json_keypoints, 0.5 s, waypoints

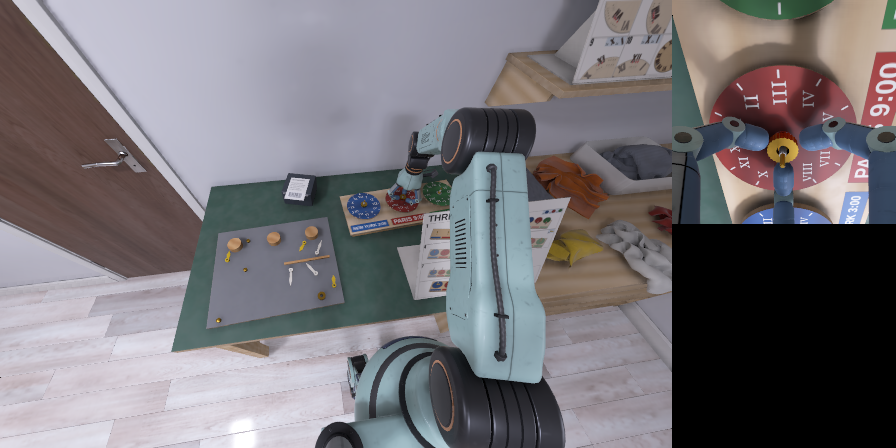R 591 -139 51, 0 0 -100, -89 45 0, 30, tips 0 -23 132, 20 11 132, -20 11 133. Base. Head -7 56. Camera 40 201 734, 56 -7 -83, -13 -99 0
{"arm": {"points": [590.7, -139.4, 170.6, 613.3, -150.8, 50.7, 568.9, -128.2, 50.5], "thumb": [0.0, -22.9, 132.1], "index": [19.8, 11.2, 132.1], "middle": [-20.1, 11.2, 132.8]}, "base": [0.0, 0.0, 0.000], "head": [-0.128, 0.973]}

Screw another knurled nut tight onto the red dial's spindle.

{"arm": {"points": [590.7, -139.2, 170.8, 608.5, -148.4, 50.8, 573.9, -130.2, 50.7], "thumb": [0.0, -19.2, 132.8], "index": [13.8, 8.0, 132.7], "middle": [-15.1, 9.2, 132.8]}, "base": [0.1, 0.0, 0.000]}
